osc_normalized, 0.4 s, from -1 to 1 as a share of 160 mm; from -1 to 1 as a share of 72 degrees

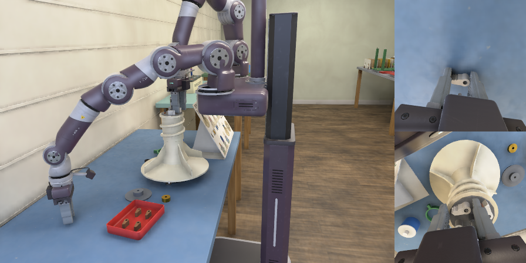R 247 27 290, 1 0 -100, 19 98 0, 42. L 499 445 14, 0 0 -100, 53 -85 0, 31. Base. Camera -159 1135 548, 28 -92 -29, -96 -28 -4

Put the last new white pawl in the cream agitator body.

[0.006, -0.009, 0.265, 0.000, 0.000, -0.007, 0.11, -0.043, -0.101, 0.325, 0.001, 0.002, -0.023, 1.00, 0.000, 0.000, 0.000]
